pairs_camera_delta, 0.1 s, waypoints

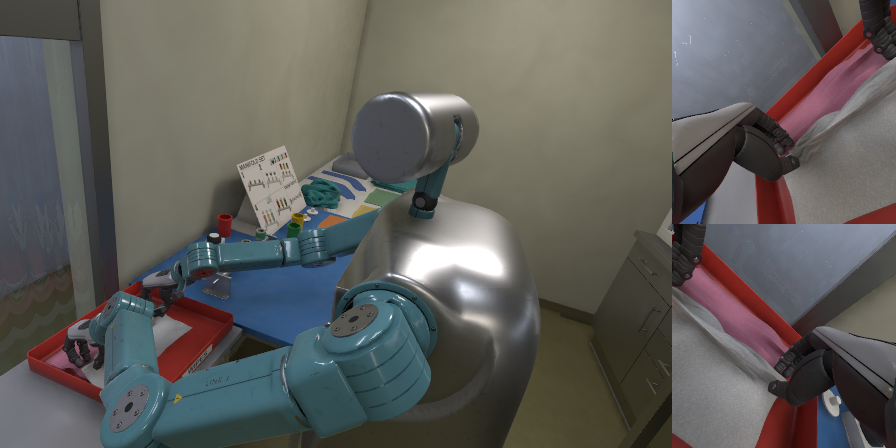R -464 221 1004, -26 86 43, -92 -36 17, 16, tips 16 30 123, 21 60 125, 3 62 125. L -522 291 829, -25 87 43, 92 35 -17, 16, tips 16 -31 123, 21 -63 127, 3 -61 126. Base. Camera 724, 17 -89 -41

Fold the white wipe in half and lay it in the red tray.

R: position x=-2 y=-3 z=-1 rotation rx=-0.1 ry=-0.3 rz=+0.6 grip=+23 thumb thumb_x=-1 thumb_y=-9 thumb_z=+1 index index_x=+0 index_y=+14 index_z=+0 middle middle_x=+1 middle_y=+11 middle_z=+0 | L: position x=-1 y=-3 z=+0 rotation rx=+0.5 ry=-0.1 rz=+0.6 grip=+22 thumb thumb_x=-1 thumb_y=+10 thumb_z=+1 index index_x=+0 index_y=-11 index_z=-1 middle middle_x=+1 middle_y=-12 middle_z=+0 | base forward=+0 left=+0 turn_left=+0.0
